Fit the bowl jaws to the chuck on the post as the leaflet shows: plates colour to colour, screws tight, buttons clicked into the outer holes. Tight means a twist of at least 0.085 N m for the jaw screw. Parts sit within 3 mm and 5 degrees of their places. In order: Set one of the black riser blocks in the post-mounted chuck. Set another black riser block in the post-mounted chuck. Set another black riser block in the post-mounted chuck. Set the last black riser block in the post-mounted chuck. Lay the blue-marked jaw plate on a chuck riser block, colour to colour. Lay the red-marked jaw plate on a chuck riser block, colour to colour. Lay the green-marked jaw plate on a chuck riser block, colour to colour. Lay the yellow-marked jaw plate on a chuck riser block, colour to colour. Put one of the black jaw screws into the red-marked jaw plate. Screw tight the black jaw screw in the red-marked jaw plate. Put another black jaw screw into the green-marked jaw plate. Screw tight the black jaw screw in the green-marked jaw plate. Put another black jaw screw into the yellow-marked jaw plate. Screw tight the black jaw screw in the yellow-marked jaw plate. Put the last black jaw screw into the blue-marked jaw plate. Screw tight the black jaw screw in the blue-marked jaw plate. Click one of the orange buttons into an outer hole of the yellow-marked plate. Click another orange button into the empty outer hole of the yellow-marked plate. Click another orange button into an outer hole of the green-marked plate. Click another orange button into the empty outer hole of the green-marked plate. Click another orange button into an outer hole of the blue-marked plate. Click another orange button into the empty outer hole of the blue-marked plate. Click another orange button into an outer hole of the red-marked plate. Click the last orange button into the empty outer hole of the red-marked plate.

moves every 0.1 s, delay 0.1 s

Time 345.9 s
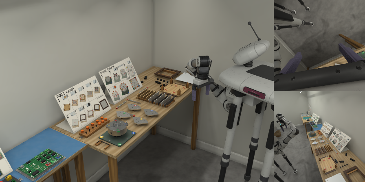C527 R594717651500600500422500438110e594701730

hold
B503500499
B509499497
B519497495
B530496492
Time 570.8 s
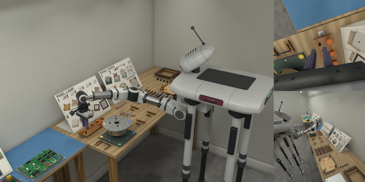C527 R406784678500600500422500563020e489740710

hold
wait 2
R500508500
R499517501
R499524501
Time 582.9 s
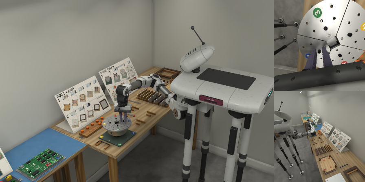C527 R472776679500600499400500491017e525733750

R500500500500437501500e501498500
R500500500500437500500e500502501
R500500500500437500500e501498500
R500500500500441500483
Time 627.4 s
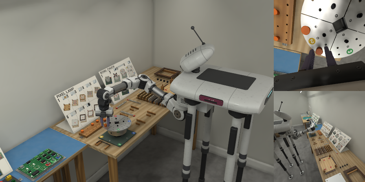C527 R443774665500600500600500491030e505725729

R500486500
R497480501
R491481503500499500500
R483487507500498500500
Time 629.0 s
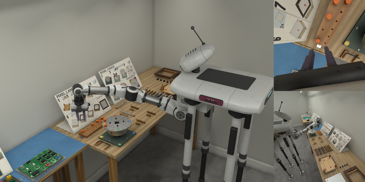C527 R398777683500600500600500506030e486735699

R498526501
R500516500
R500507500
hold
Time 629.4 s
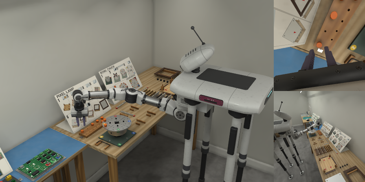C527 R398785683499600500600501506030e486738701

hold
hold
R500508500
R500517500
R500524500
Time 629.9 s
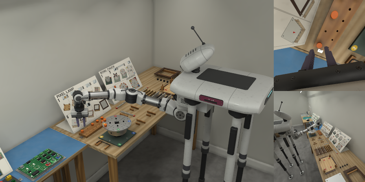C527 R398788683499600500600501506030e486740702

R500524500
R500520500
R500515500
hold
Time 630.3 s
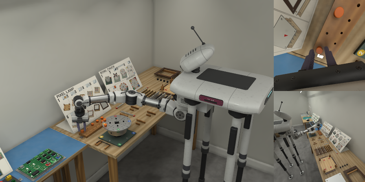C527 R398797683499600500600501506030e486744703

R500503500
R500500500
R500500500500500500470
hold
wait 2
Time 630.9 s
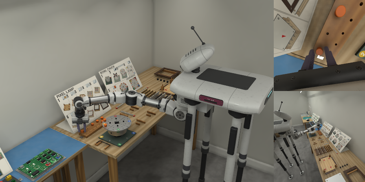C527 R398797683499600500600501506028e486744703

hold
hold
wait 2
R500490500
R500479500
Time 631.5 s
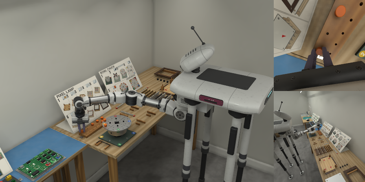C527 R398797683499600500600501506019e486743703

R501466500
R503458499
R507452497
R513450494
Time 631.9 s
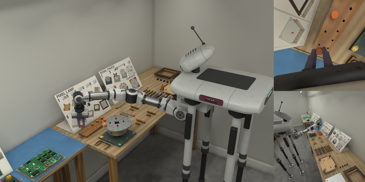C527 R398783683499600500600501506019e486735702

R522455490
R530462486
R538473482
R544481479499500499500
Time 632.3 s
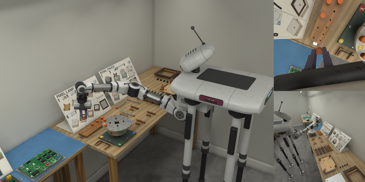C527 R409765678499600500600501506019e493725710

R549490477e520491531
R550496476
R550499475
R550500475
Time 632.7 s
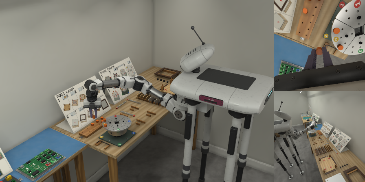C527 R426761670499600500600501506019e499722719

R549500476
R547500477499500500500
R540501480
R531503484e506499507
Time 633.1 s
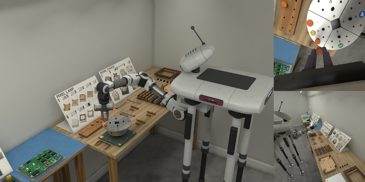C527 R448762659499600500600501506019e507718727

R521510489
R512515494
R505517497
R502515498
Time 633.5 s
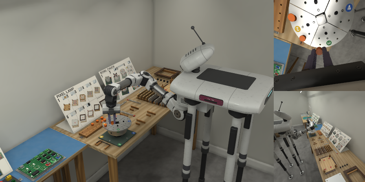C527 R456766656499600500600501506019e507720729

R500510499
hold
hold
hold
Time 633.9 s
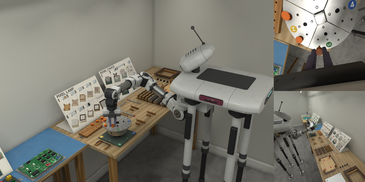C527 R456769655500600499600500506019e507721729

R500505501
R500511501
R500512501
R500508500
R500507500
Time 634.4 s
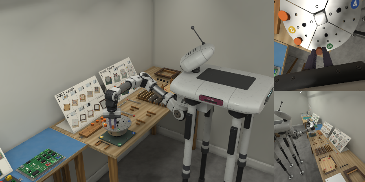C527 R456773656500600500600500506019e507722730

R500510500
R500513500
R500516500
hold
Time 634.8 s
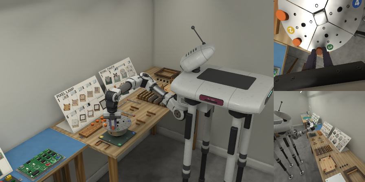C527 R456775656499600499600501505019e507723730

hold
R500505500
R500500500
R500499500
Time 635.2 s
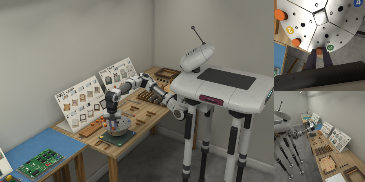C527 R456775656499600499600501505019e507723730

hold
hold
R500499500500500500511
hold
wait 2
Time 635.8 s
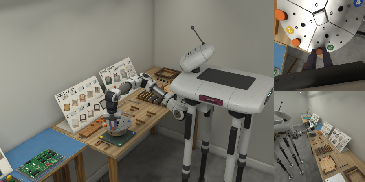C527 R456775656499600499600501506027e507723730

hold
hold
R500495500
R500486500
R499480503
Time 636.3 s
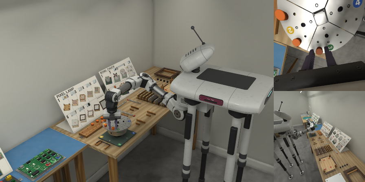C527 R456773656499600500600501506030e507722730

R498481508e504496502
R495487518500499500500
R492494527
R488498537500499500500
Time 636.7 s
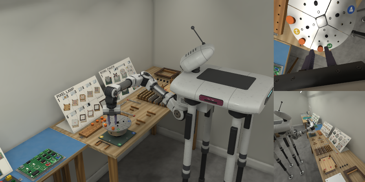C527 R455766661499600499600501506030e510721732

R486500544500498500500
R484501550500498499500
R484501552500498499500
R483500553500498500500
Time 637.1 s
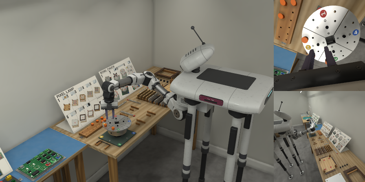C527 R449766679500600499600500509030e515724739

R483500552500498500500e510510512
R484501552501498500500
R484501552501497500500
R484502550
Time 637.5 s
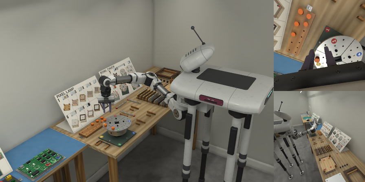C527 R442766700500600499599500512030e519727743

R486506545500498500500
R488514537
R491523528500499500500
R495530518501499500500
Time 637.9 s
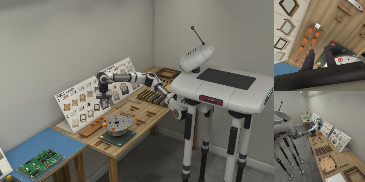C527 R436770718500600499599500515030e520731745

R497534509
R499532503
R500525500
R500516499
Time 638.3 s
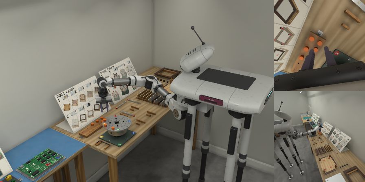C527 R435783721501600499599500515030e520737747

R500507499
hold
hold
hold
hold
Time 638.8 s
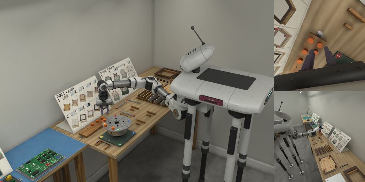C527 R435786721500600499599500515030e520737747

R500508500
R501517499
R502523499
R501523499
R501520499
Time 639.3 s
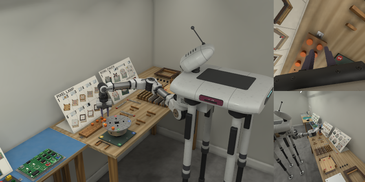C527 R435792721500600499599500515030e520741748

R500515500
R500508500
R500502500
hold
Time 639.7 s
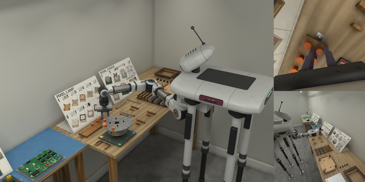C527 R435798721500600499599500515030e520743749

R500499500500500500470
R500500500
hold
hold
hold
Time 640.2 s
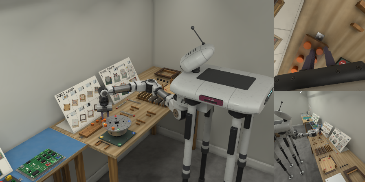C527 R435798721500600499599500515020e520743749

hold
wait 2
R500489500e501498500
R500477500e501493499
R500463500
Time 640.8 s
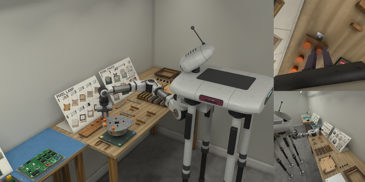C527 R435795721500600499599500515019e520742748

R501454498
R505448492
R509448484
R515455474
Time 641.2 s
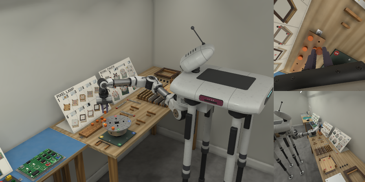C527 R437776719500600500599500515019e521732746

R520464466
R525476458499500500500
R527485452
R529493450
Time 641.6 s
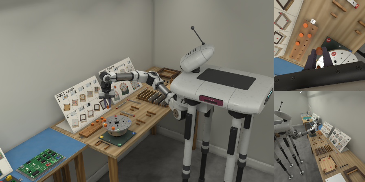C527 R446763704500600499599500515019e523724745

R529498449500500500500e499495497
R530500449
R530501448
R529500449
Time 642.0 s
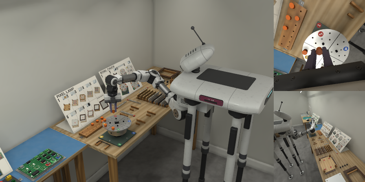C527 R458762683499600500599501515019e522721743

R528500450
R525500457499500500500
R521502465
R514509476e491501494
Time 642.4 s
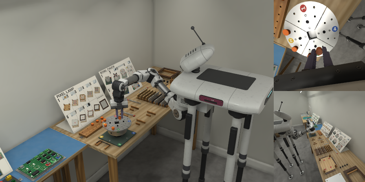C527 R470762664500600500599501515019e519716738

R508515485
R503518493
R501516498
R500509500
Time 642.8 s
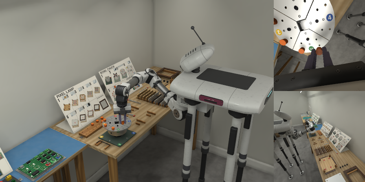C527 R473768659500600499599500515019e516719737

hold
hold
R500506500
R500511500
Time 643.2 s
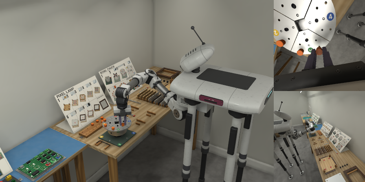C527 R473770659500600499599500515019e516719737

R500512500
R500509500
R500508499
R500510499
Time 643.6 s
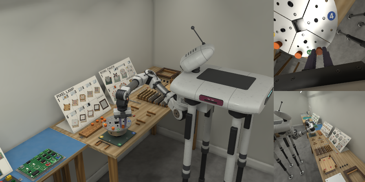C527 R473774659500600499599500515019e516720738

R500513500
R500515500
R500512500
hold
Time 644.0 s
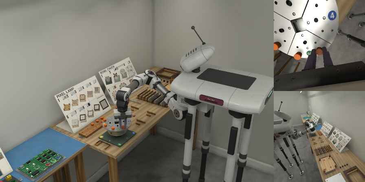C527 R473775659499600499599501515019e516721738

R500506500
R500501500
R500500500
hold
hold
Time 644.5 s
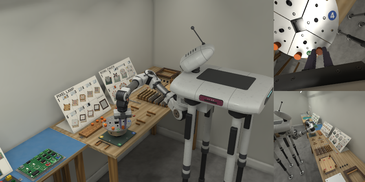C527 R473775659500600499599500515019e516721738

R500500499500500500511
hold
hold
hold
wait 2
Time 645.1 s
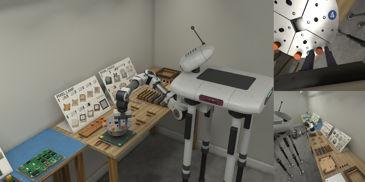C527 R473775658500600499599501515030e516721738

R500494501
R500485501
R497480503e502496499
R492481506
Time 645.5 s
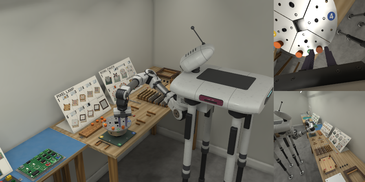C527 R472770659499600499599501515030e516719737

R484487513
R475494519
R467499526
R460501531
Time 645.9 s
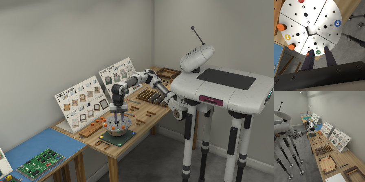C527 R463766666500600499599501515030e516720738

R457501534
R455501535501500500500e490510497
R455501536e487510494
R455501536
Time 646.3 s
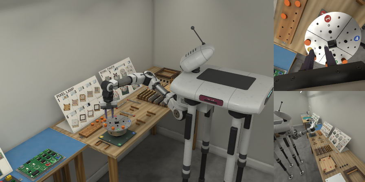C527 R447766678500600499599500515030e514723737

R455501536
R454500535501500500500
R456502534
R458505532
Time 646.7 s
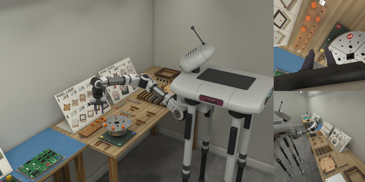C527 R426766694501600499599499515030e506726730

R465511527
R473519520
R482528513
R490535507
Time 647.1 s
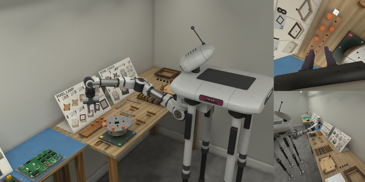C527 R414773703500600499599500515030e499731725

R496534503
R499527501
R500516500
R500508499
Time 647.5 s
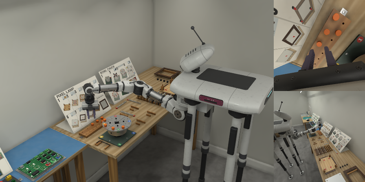C527 R413784704500600500599500515030e499736727

R500502500
hold
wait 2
R500508500
R500517501
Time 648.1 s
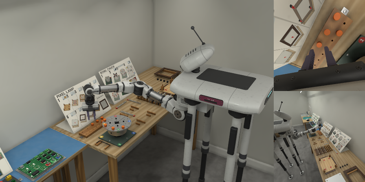C527 R413785704500600500599500515030e499737727

R500524501
R500524501
R500519500
R500514500
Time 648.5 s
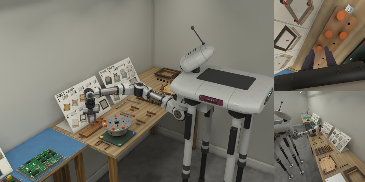C527 R413795705500600500599500515030e499741728

R500508499
hold
hold
R500499500500500500470
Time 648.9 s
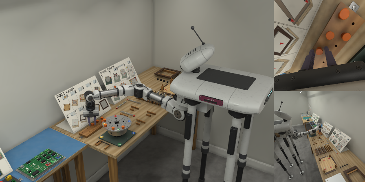C527 R413797705500600500599500515030e499742729

hold
R500500500
hold
hold
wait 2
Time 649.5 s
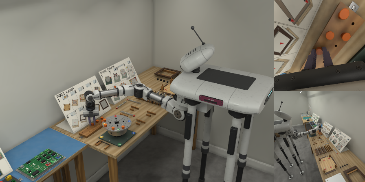C527 R413797705500600500599500515019e499742729

hold
R500490500
R500479500
R500466500
R502459499
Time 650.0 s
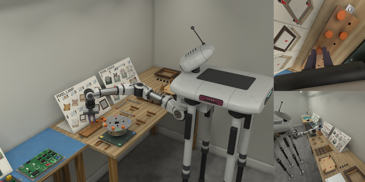C527 R413792705500600500599500515019e499740728

R507452497
R513450494
R522454490
R530462485e517482512
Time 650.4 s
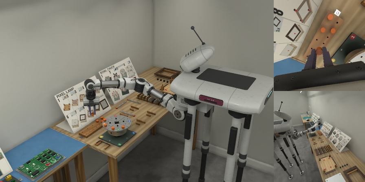C527 R418770702500600500599500515019e503728728

R539473482
R545482479
R548491477
R550496476
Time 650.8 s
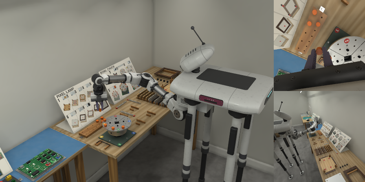C527 R436762694499600501599501515019e513723736

R550499476
R551500476
R551500476
R550500476e519497512
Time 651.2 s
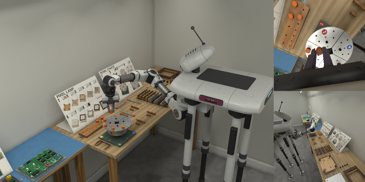C527 R457762684500600501599500515019e523719742

R549500476499500499500
R547500477
R540501480
R532503484
